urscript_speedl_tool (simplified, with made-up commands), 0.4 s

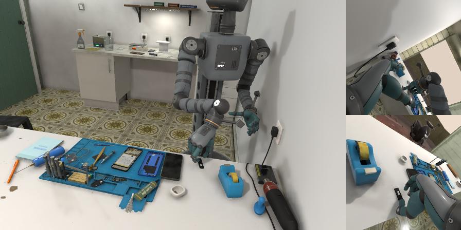R 134 542 734, -2 100 -2, -72 -3 -69, 15, tips 17 25 106, 17 68 108, 6 43 74, -10 40 66, -22 39 60. L 317 443 903, -84 -16 -52, -52 -7 85, 96, tips 15 12 123, 21 -106 124, 4 -106 125, -13 -107 122, -28 -104 102. Camera 558, 2 43 90, 100 -5 0

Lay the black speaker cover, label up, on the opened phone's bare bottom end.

right: speedl(in_tool([0.000, -0.002, 0.002, -0.01, -0.02, 0.73]), a=5)
right: rq_move(214)
right: set_thumb([0.000, 0.000, 0.000])
right: set_index([0.000, 0.000, 0.000])
right: set_middle([0.000, 0.000, 0.000])
right: set_ring([0.000, 0.000, 0.000])
right: set_little([0.000, 0.000, 0.000])
left: speedl(in_tool([0.000, 0.000, 0.000, 0.00, 0.00, 0.00]), a=5)
left: rq_move(0)
left: set_thumb([0.000, 0.000, 0.000])
left: set_index([0.000, 0.000, 0.000])
left: set_middle([0.000, 0.000, 0.000])
left: set_ring([0.000, 0.000, 0.000])
left: set_little([0.000, 0.000, 0.000])
